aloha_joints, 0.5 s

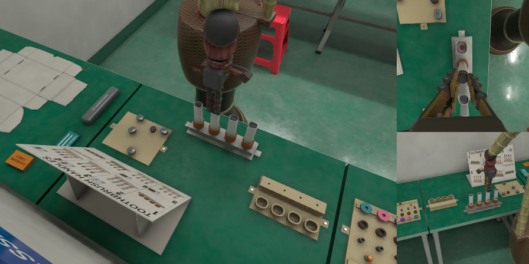R joints -27 4 39 104 0 33 114, 442 213 185, 0 -1 -100, -100 -6 0, 19. Torso joints 298. Base. Camera 895 424 787, -47 -29 -84, -50 86 -2
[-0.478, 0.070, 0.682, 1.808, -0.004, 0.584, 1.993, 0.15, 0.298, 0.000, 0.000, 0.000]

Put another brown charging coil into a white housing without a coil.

[-0.480, 0.085, 0.690, 1.801, -0.005, 0.570, 1.997, 0.06, 0.298, 0.000, 0.000, 0.000]
